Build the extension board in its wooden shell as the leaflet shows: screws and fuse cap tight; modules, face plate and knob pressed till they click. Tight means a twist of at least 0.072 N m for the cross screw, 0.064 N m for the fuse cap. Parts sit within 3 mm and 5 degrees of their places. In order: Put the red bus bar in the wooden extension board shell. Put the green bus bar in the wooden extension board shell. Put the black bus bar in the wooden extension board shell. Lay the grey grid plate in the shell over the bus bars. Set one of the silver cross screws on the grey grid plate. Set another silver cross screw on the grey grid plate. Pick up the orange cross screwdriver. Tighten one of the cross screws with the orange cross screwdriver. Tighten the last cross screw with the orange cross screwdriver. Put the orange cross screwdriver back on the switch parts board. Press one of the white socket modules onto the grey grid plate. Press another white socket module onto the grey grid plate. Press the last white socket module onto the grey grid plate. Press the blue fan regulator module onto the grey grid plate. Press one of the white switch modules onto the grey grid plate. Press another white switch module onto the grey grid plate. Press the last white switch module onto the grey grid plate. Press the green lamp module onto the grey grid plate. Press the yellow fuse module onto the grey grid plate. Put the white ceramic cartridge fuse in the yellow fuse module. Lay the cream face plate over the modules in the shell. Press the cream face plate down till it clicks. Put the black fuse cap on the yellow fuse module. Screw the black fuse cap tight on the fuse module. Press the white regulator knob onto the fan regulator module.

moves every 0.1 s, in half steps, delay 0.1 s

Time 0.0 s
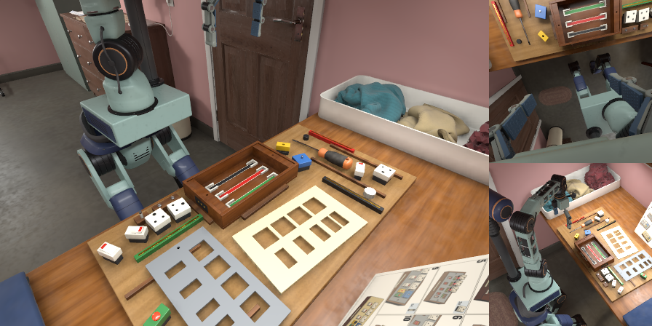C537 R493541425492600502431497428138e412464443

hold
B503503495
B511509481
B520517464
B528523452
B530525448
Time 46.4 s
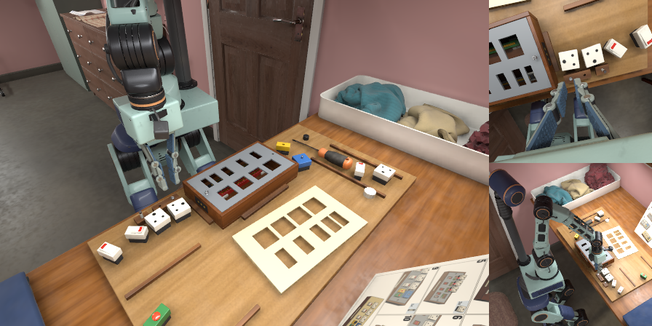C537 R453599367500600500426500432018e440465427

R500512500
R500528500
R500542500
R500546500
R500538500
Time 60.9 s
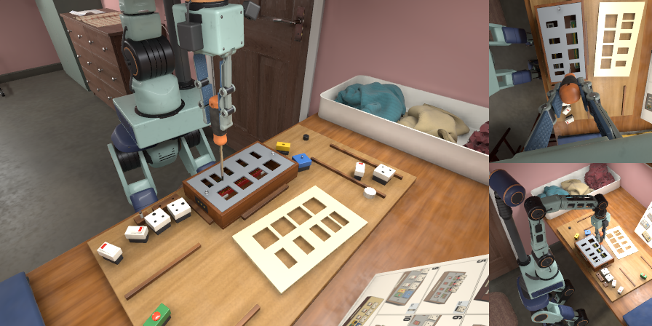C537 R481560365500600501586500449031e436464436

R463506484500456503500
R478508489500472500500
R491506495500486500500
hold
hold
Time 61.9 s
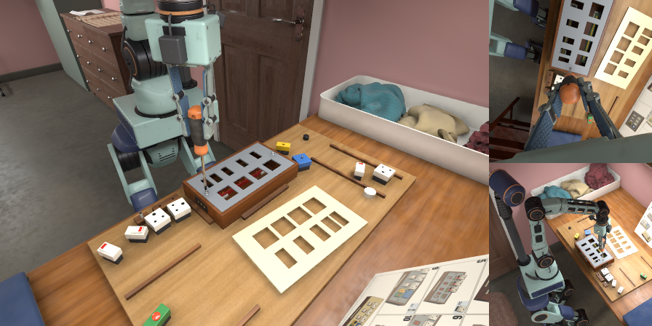C537 R475564362500600500596500471031e436464436

hold
R500504500
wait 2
R500504500498548501500
R498504501498596501500
R498504501500612500500
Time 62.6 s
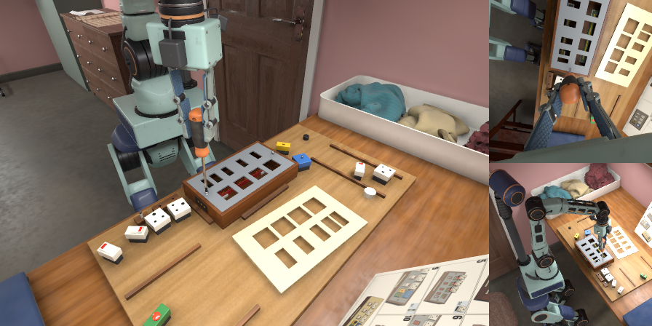C537 R476564362500600500590500457031e436464435

R497504500500612500500
R498504501500612500500
R498504501500612500500
R498504501500614500500
R498504501500614500500
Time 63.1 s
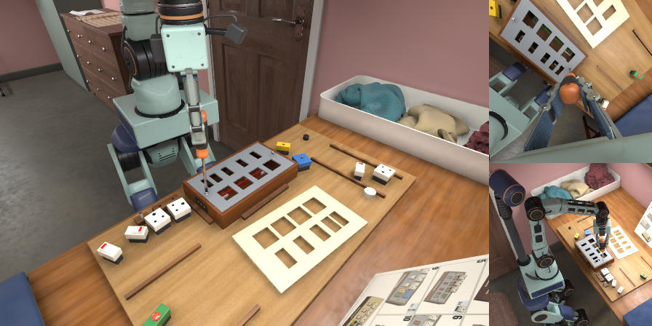C537 R475565362500600500496500400031e436464436

R498504501500612500500
R498504501502614499500
R500504503502612499500
R501504504500612500500
R503504503500614500500
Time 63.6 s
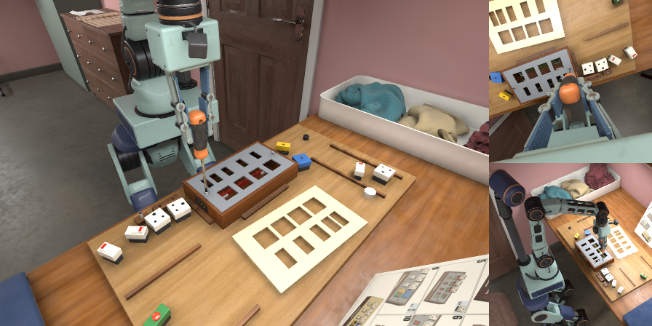C537 R475565363500600500416500446031e436464436

R501504502502612499500
R501504502502612499500
R501504502502612499500
R501504502502614499500
R501504502500614500500
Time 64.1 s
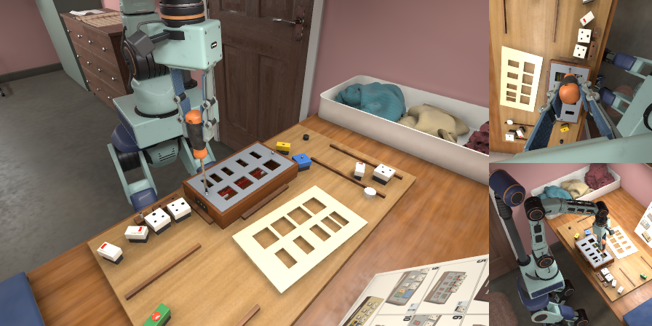C537 R475565363499600500412500548031e436464436

R503504500500612500500
R503504500500610500500
R502504499502614499500
R500502500499606498500
R500496500499564498500
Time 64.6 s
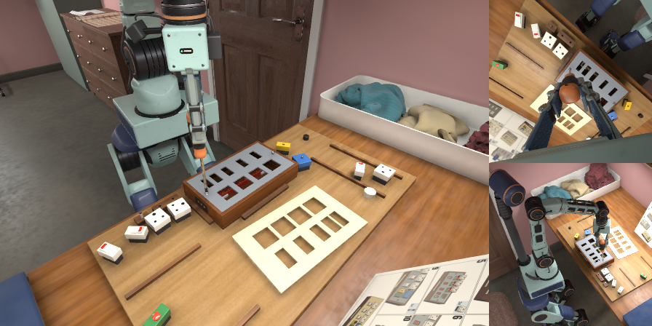C537 R476565363499600500511500599031e436464436

R500490500500514500500
R500490500500456500500
R498496501500410500500
R498500501500392500500
R500500500500388500500
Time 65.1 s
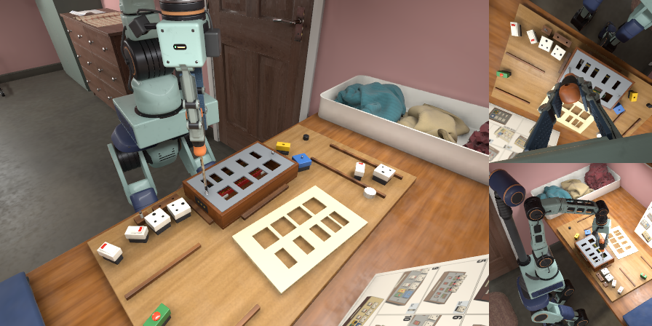C537 R475564363500600500484500599031e436464437

R500500500500388500500
R498500501500388500500
R497498500501388502500
R497498500501388502500
R499500498500388500500
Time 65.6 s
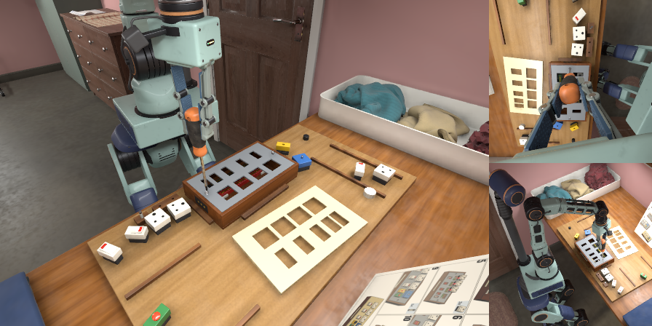C537 R475563363500600500410500543031e435464437

R499500498500388500500
R499500498500388500500
R500500497500388500500
R500500497500388500500
R502500499500388500500
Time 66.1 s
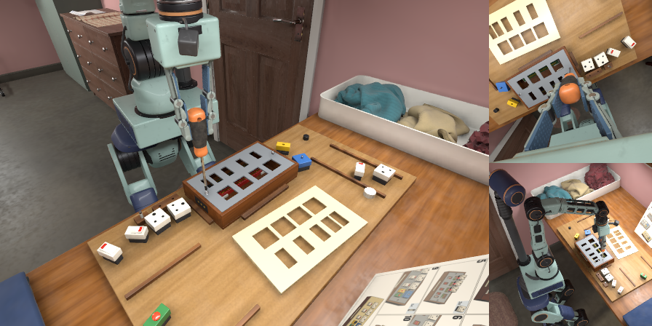C537 R475564363500600500426500433031e436464436

R502500499500388500500
R502498499500388500500
R502498499500388500500
R500500500500388500500
R500500500500388500500
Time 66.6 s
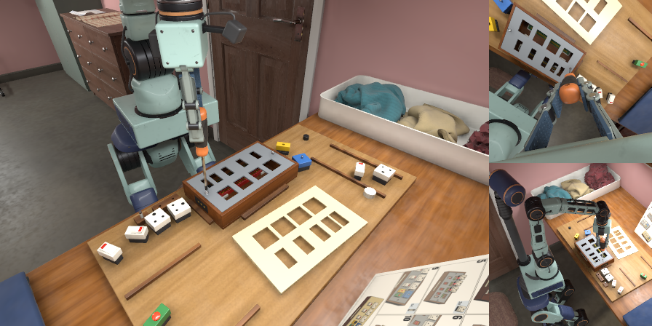C537 R475563362500600500512500401031e436464436

R502500499500388500500
R503500500500388500500
R501502502500396500500
R500506500499436498500
R500510500499478498500
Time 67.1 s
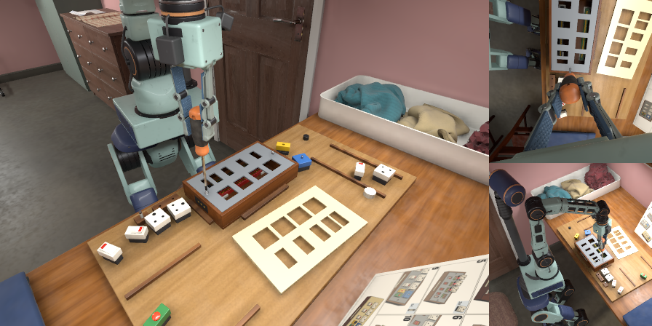C537 R476564362500600500594501466031e436464436

R500508500
hold
hold
R500502500500548500500
R499504498500596500500
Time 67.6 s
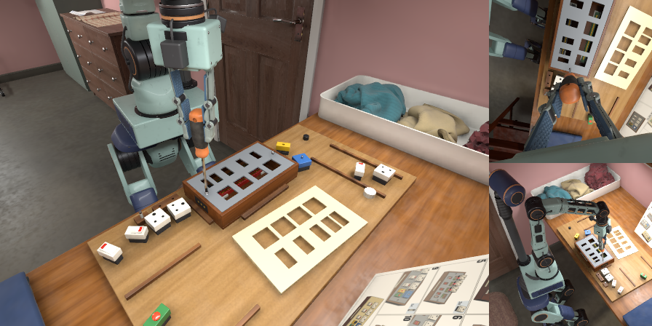C537 R476565362500600500590500457031e436464435

R497504500500612500500
R497504500500614500500
R498504501500614500500
R498504501500612500500
R498504501500614500500
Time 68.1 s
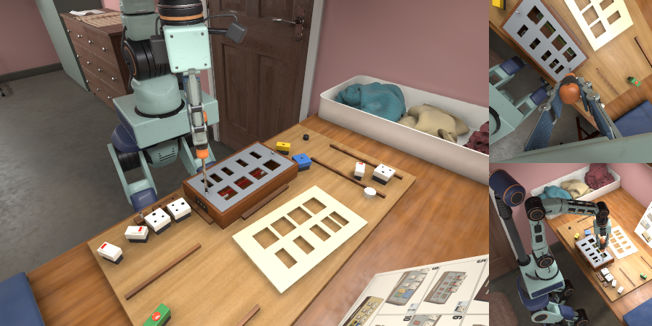C537 R475565362500600500517500401031e436464436

R498504501500614500500
R500504503500614500500
R500504503500612500500
R500504503502612499500
R500504503502614499500
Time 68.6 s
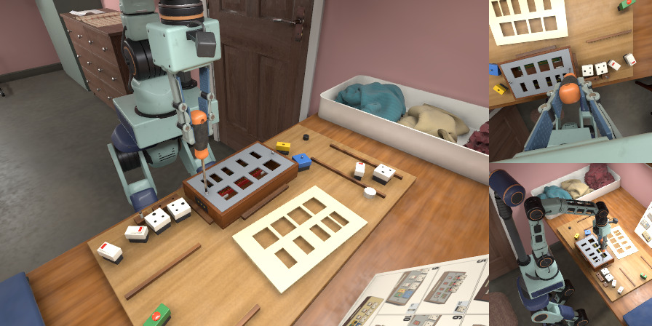C537 R475565363500600499416499446031e436464436

R501504502502614499500
R501504502502614499500
R501504502502614499500
R503504503500614500500
R503504503500612500500
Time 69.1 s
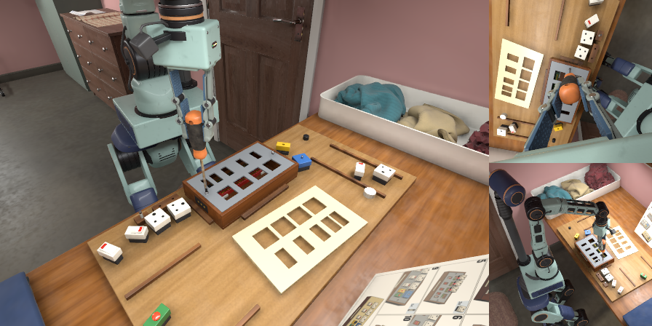C537 R475565363500600500408500539031e436464436

R501504502502612499500
R502504499500614497500
R503504500500614500500
R503504500500614500500
R502502499499604498500
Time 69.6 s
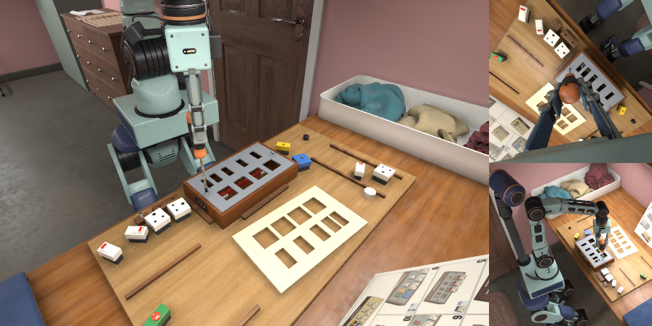C537 R476565363499600500490500600031e436464436

R500496500499564498500
R500492500500516500500
R500490500500458500500
R498496501500410500500
R498498501500390500500
